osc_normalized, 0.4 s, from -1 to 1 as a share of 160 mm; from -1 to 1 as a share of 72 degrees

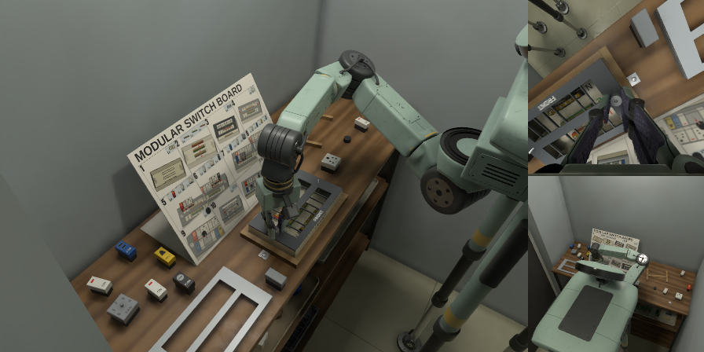R 530 256 866, 0 0 -100, 55 83 0, 17. Base. Camera 235 741 1566, 41 -60 -69, -82 -57 1

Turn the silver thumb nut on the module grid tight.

[-0.005, 0.003, 0.002, 0.000, 0.000, -0.597, 1.00, 0.000, 0.000, 0.000]
